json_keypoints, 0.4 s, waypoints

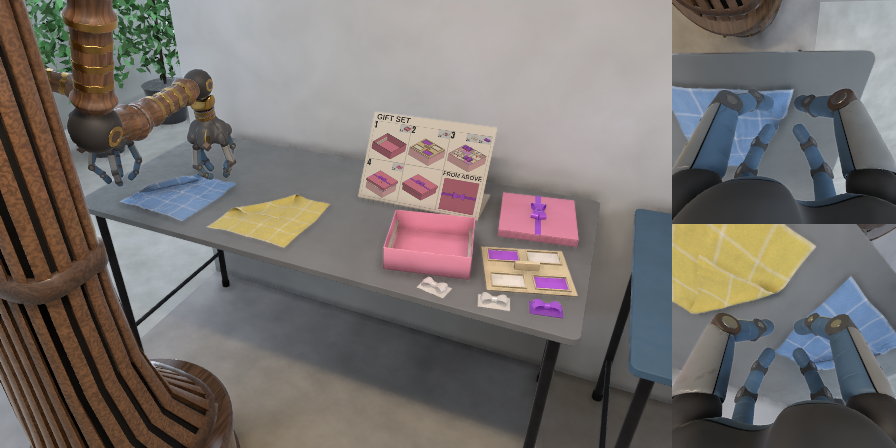R 520 -37 144, 13 3 -99, 18 98 5, 48, tips 0 -34 179, 34 0 179, 0 34 179, -34 0 179. L 421 294 97, 0 0 -100, -70 71 0, 48, tips 0 34 179, 34 0 179, 0 -34 179, -34 0 179. Base. Camera -677 -1068 858, 76 39 -52, 45 -89 -3
{"right": {"points": [504.1, -41.0, 262.4, 514.2, -70.7, 141.7, 526.3, -4.2, 145.4], "thumb": [0.0, -33.7, 178.9], "index": [33.5, 0.0, 178.8], "middle": [0.0, 33.6, 178.8], "ring": [-33.6, 0.0, 178.8]}, "left": {"points": [421.0, 293.8, 217.2, 397.4, 317.8, 97.1, 445.2, 269.2, 97.3], "thumb": [0.0, 34.0, 178.8], "index": [33.7, 0.0, 178.7], "middle": [0.0, -33.8, 178.7], "ring": [-33.7, 0.0, 178.7]}, "base": [0.0, 0.0, 0.000]}

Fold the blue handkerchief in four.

{"right": {"points": [489.6, 24.6, 252.2, 496.7, 5.7, 129.1, 519.1, 69.2, 139.5], "thumb": [0.0, -33.8, 178.9], "index": [33.9, 0.0, 178.9], "middle": [0.0, 33.9, 178.9], "ring": [-33.9, 0.0, 178.9]}, "left": {"points": [421.1, 293.9, 217.2, 397.5, 318.0, 97.1, 445.3, 269.3, 97.3], "thumb": [0.0, 33.9, 178.8], "index": [33.8, 0.0, 178.4], "middle": [0.0, -33.9, 178.4], "ring": [-33.7, 0.0, 178.4]}}
